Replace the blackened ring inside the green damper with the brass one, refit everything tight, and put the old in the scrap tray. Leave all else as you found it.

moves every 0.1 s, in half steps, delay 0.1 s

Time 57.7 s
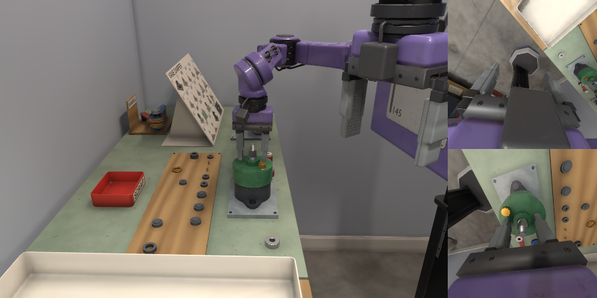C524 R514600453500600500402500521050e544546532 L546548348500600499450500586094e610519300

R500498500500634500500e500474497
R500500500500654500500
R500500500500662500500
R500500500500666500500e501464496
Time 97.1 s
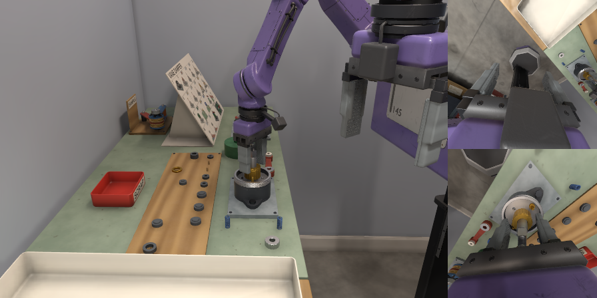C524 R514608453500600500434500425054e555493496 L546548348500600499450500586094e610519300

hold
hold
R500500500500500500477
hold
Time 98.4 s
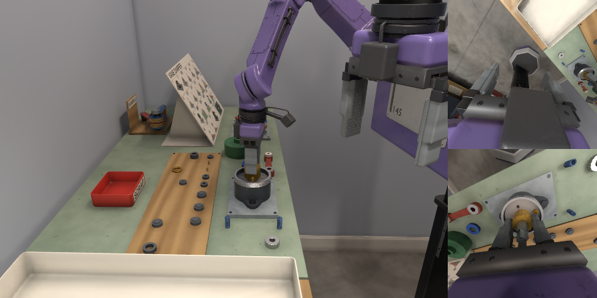C524 R514608453500600500497500400041e551499505 L546548348500600499450500586094e610519300

R500500500499330499500
R499500499500330500500e476564566
R499500499500330500500
R499500499500330500500
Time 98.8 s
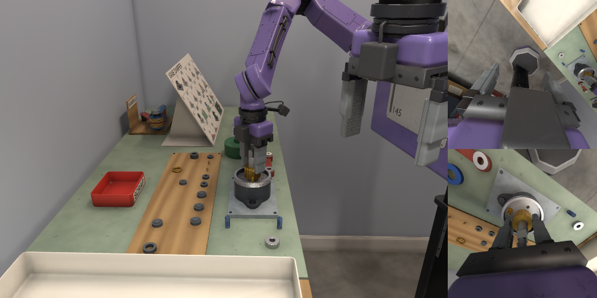C524 R514608453500600500568500427041e549505513 L546548348500600500450500586094e610519300

R500500497499330499500e484562549
R500500497499328499500
R500500497499328499500
R501500499499328499500e491556533
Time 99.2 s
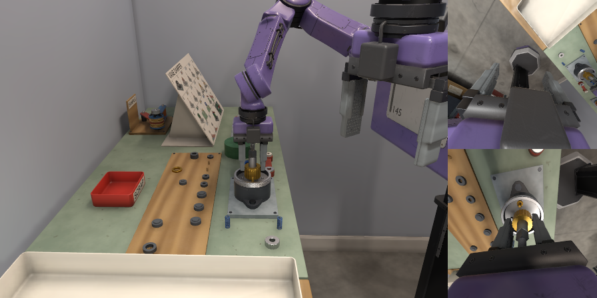C524 R514608453500600500598500519041e546517521 L546548348500600499450500586094e610519300

R501500499499328499500
R501500499499330499500e492554528
R501500499500330500500
R501500499500330500500e495548523
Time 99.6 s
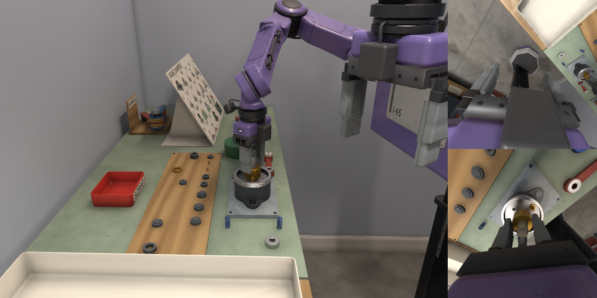C524 R514608453500600500547500588041e545524526 L546548348500600499450500586094e610519300

R501500499500328500500
R503500500500328500500
R503500500500328500500e498542514
R503500500500330500500
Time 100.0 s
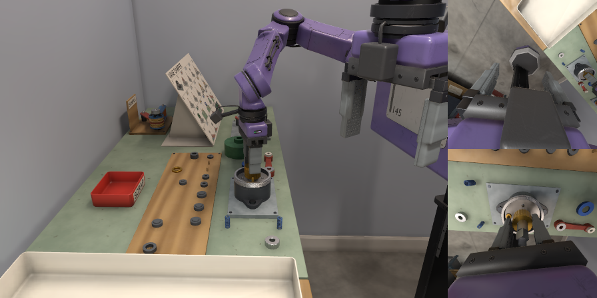C524 R514608453500600500460500592041e544530528 L546548347500600500450500586094e610519300

R503500500500342500500
R501500501500362500500e499532510
R501500501500404500500
hold
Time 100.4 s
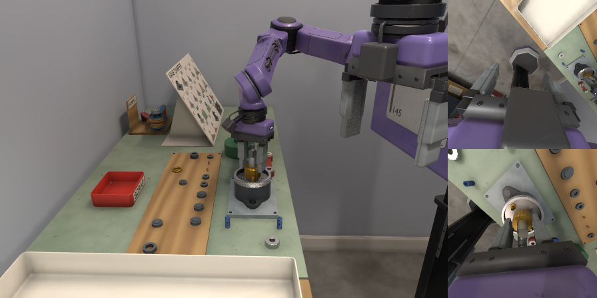C524 R514608453500600500408500539041e544536529 L546548347500600500450500586094e610519300

hold
hold
R501500501500498500500
hold
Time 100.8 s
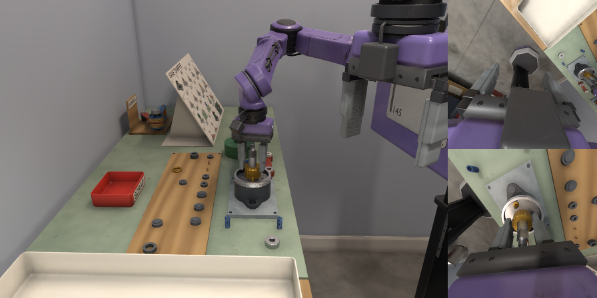C524 R514608453500600500405500530041e544536530 L546548347500600500450500586094e610519300

R501500501500500500513
hold
R501500501500508500500
R500498500500538500500
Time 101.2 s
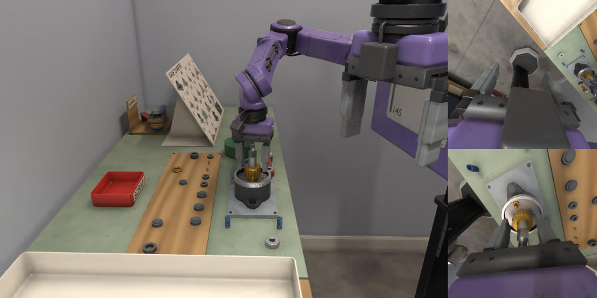C524 R514608453500600500405500530054e544536530 L546548348500600499450500586094e610519300

R500500500500574500500e501486499
R499500499500616500500
R500500500500644500500
R500498500500660500500e501466487
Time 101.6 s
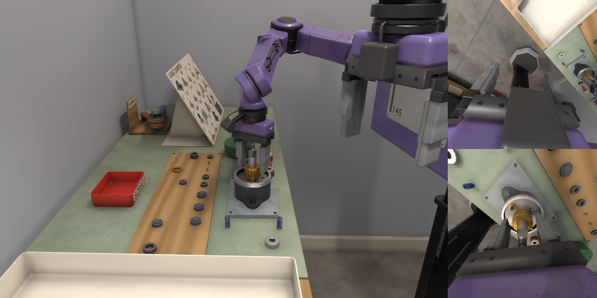C524 R514608453500600500429500571054e544533529 L546548348500600499450500586094e610519300

R500498500500666500500
R500498500500670500500
R500500500500670500500e504460484
R500500500500672500500
